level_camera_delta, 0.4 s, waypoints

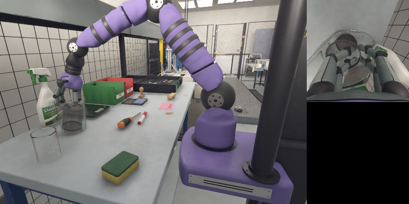R -377 226 678, -35 94 0, -93 -35 2, 1, tips 18 -10 146, 18 7 146, -18 8 147, -18 -9 146. Camera 339, -1 30 95, 100 2 0

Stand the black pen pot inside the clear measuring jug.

R500504500500500500501t500499500i500501500m500501500r500499500
